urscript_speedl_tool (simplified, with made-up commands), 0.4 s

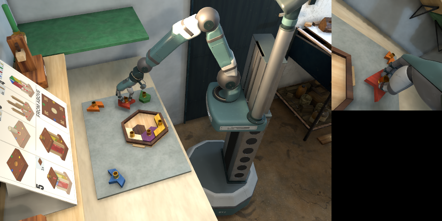R -219 977 1027, 0 100 0, -100 0 0, 16, tips 15 31 124, 24 61 126, 6 63 125. Base. Camera 1058, -1 72 69, 100 1 0

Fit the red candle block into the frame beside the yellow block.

speedl(in_tool([0.106, -0.145, -0.022, -0.02, 0.00, -0.24]), a=5)
rq_move(255)
set_thumb([0.000, 0.008, -0.002])
set_index([-0.001, -0.005, -0.001])
set_middle([0.000, -0.005, -0.002])
set_base([0.000, 0.000, 0.000])
